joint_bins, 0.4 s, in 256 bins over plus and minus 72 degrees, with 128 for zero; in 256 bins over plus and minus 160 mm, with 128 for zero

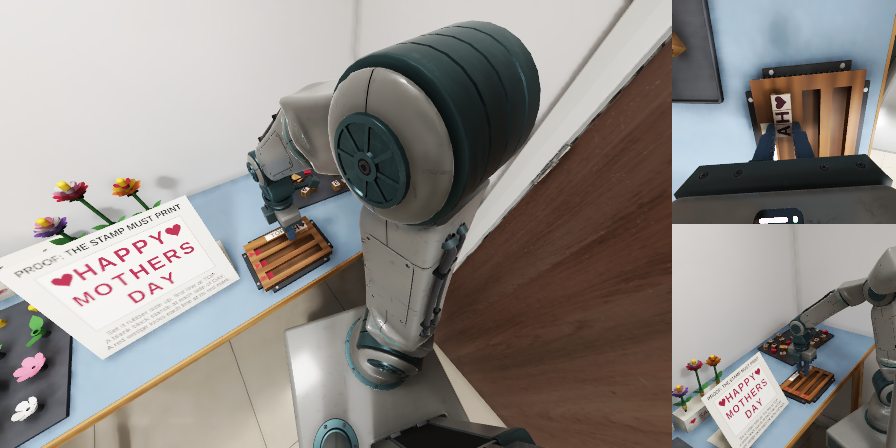R joints -54 4 -30 127 3 50 95, 380 150 33, 0 0 -100, -95 -30 0, 23. Torso joints 326. Camera -5 129 530, 59 -18 -79, -28 -96 0

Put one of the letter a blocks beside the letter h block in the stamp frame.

128 128 128 128 128 128 128 88 128
